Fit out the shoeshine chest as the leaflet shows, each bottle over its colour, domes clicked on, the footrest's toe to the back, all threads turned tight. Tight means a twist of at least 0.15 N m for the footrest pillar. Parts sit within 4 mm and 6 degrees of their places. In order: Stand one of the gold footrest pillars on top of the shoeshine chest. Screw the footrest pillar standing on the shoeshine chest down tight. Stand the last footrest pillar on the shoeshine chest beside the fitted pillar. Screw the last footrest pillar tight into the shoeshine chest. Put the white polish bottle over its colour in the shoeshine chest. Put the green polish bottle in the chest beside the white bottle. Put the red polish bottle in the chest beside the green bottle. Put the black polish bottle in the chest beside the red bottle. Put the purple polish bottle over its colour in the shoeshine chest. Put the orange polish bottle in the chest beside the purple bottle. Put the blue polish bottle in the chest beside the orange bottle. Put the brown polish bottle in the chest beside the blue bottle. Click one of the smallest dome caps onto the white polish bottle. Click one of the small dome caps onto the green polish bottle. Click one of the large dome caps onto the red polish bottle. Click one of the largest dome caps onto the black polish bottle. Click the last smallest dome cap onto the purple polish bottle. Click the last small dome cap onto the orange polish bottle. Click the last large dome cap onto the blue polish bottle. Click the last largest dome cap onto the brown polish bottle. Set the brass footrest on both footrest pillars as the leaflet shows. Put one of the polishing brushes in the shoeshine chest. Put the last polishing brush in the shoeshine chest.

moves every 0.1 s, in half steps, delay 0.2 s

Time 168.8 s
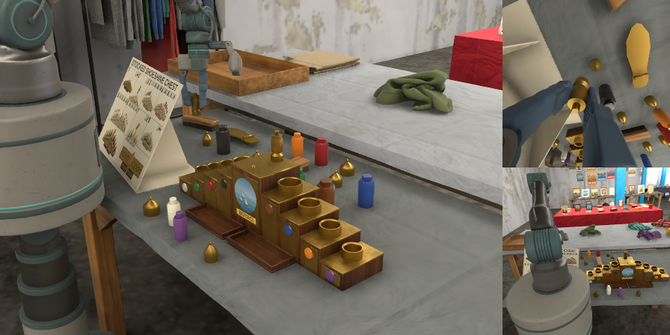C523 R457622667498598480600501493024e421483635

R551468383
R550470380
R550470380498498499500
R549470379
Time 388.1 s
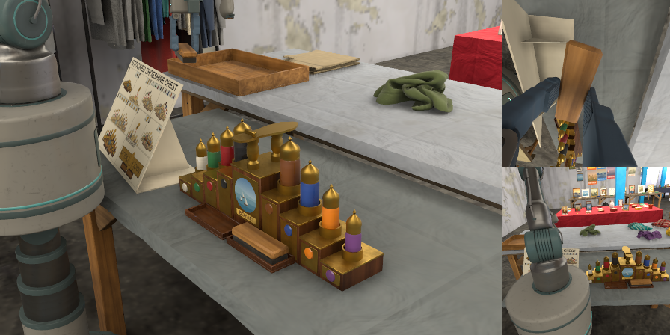C523 R450581678495598479597509520043e407466627

R494464373499556509500
R495468371499556509500
R495474371499556509500
R495480371499558509500
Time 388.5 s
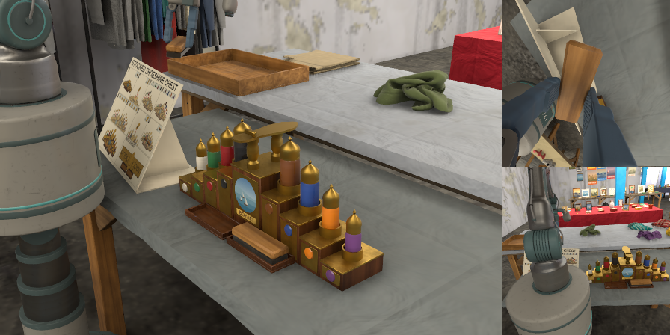C523 R448574652482597484597515480043e406455609

R496484369502558508500
R496488369502558508500
R498492370503558507500
R499498371503558507500
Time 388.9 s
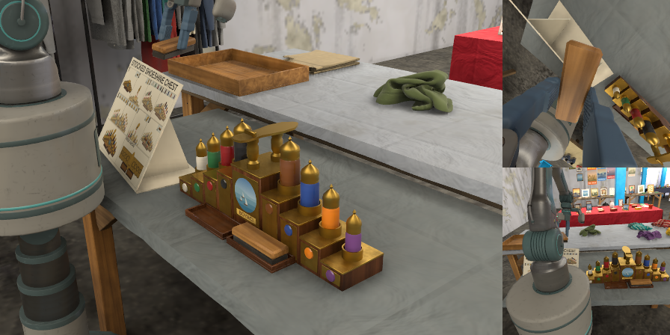C523 R447571625472596496579521443043e403448591

R498502373503558507500
R499508379504558505500
R502512382505556503500
R502514385505554503500
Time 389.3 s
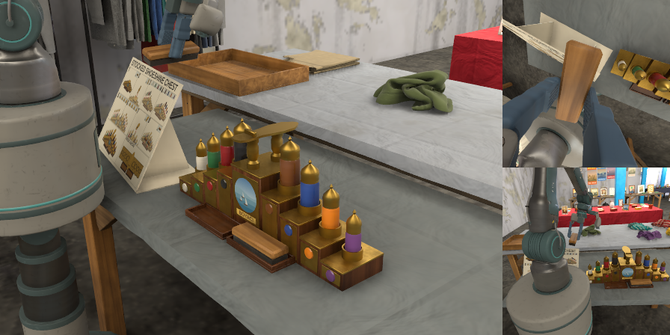C523 R446572599469594513547527416043e400444577

R503518388503554502500
R504524391503554502500
R505530389503554502500
R507538388506556502500
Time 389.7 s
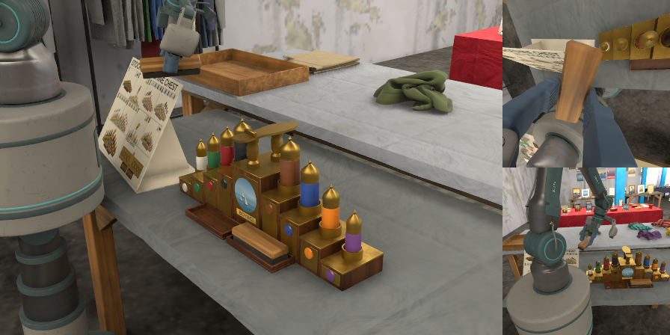C523 R447576576476593529511532406043e401445566

R510546388507558500500
R512556389506560499500
R516568394504560498500
R518582405505558496500
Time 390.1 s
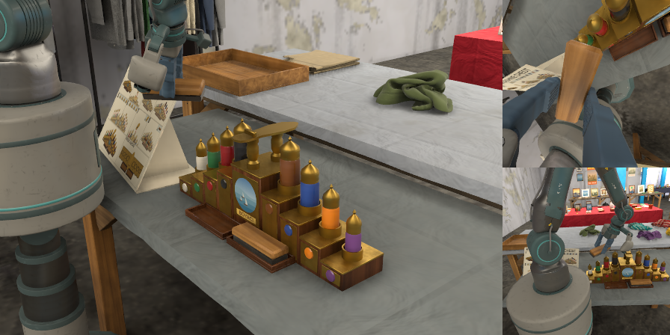C523 R449585553491590542471538412043e407449550

R521596419505556496500
R525608438503550495500
R529618459500544496500
R529624485500534496500
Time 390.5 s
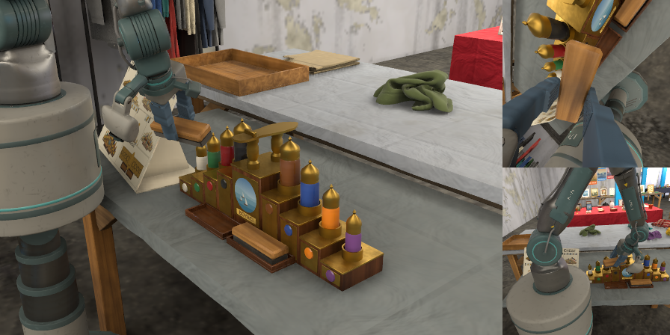C523 R454605536510588547441543432043e417461530

R527622506499524497500
R524608518499516497500
R520592527499510497500
R516572527
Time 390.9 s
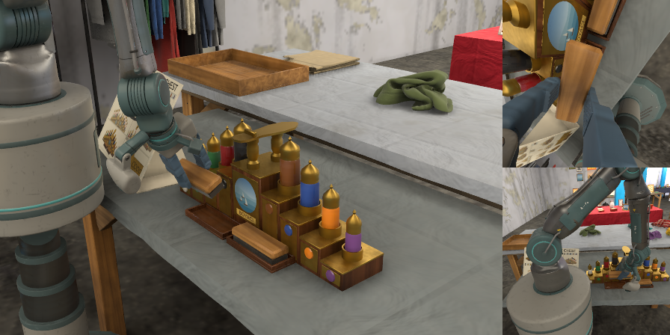C523 R460630536520587545430544444043e432481519

R513556525498502499500
R505530515
R501510506
hold
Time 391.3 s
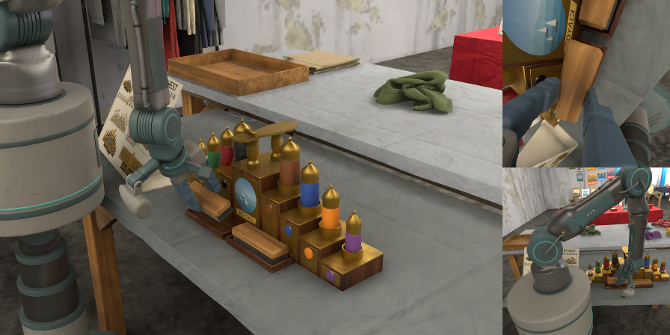C523 R463642541521587544429544446043e440491519

hold
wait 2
R498498503
R497498505
hold
